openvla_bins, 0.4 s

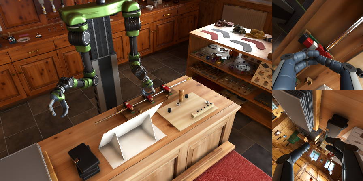R -461 141 1264, 19 91 -35, 64 15 75, 41, tips 0 -30 145, 12 29 147, -12 29 147. L 94 40 1718, 6 82 57, 96 10 -25, 0, tips 0 4 127, 12 -5 129, -12 -5 130. Base. Camera 1967, -6 -81 -58

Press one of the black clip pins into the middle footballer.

127 127 128 128 128 128 84 128 128 128 128 128 128 128 128 128 128 132 131 128 128 128 0 128 128 128 128 128 128 128 128 128 128 128 128
